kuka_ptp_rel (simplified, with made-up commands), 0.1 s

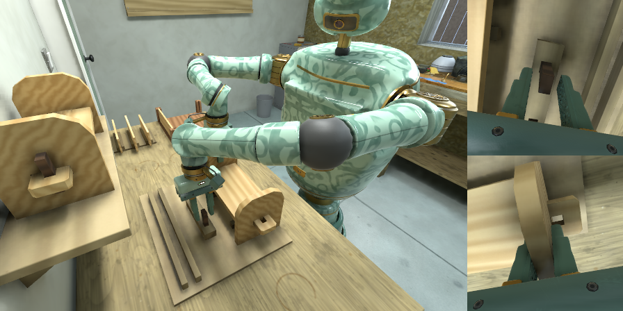R joints 101 37 -93 119 -122 105 50, 409 -122 118, 1 2 -100, -1 -100 -2, 16. L joints 105 4 -111 71 -111 99 -56, 534 35 71, 0 17 -98, 100 -1 0, 30. Torso joints 308. Base. Camera 682 455 555, -41 -72 -56, -87 50 0

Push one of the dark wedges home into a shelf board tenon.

R: PTP_REL {A1 0.15, A2 -0.45, A3 -0.35, A4 -0.27, A5 -0.20, A6 0.31, A7 0.01}
R: GRIP(55.7)
L: GRIP(0.0)
